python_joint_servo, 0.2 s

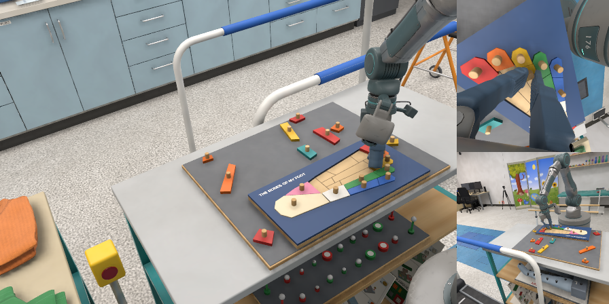R joints 19 21 118 8 54 -69, 423 -110 846, -17 18 -97, -68 69 24, 11. Torso joints 54. Base. Camera -133 571 1508, 73 -36 -58, -51 -85 -11
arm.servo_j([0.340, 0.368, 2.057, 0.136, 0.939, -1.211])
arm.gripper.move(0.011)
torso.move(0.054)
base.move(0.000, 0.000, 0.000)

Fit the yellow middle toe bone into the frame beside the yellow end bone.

arm.servo_j([0.338, 0.360, 2.058, 0.136, 0.946, -1.209])
arm.gripper.move(0.017)
